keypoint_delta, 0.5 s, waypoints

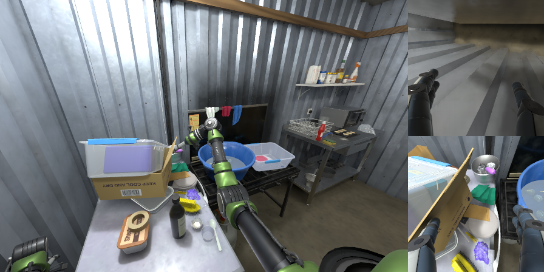R -106 386 739, -42 75 50, 82 9 56, 126, tips 0 -75 146, 12 74 147, -12 74 147. L -667 800 326, -33 88 35, 32 45 -83, 126, tips 0 75 145, 12 -74 147, -12 -74 147. Camera 1518, 0 38 92, 100 0 0

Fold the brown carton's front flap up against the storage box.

R455481497501499501501499501t500500500i500500500m500500500 L500500500500500500500500500
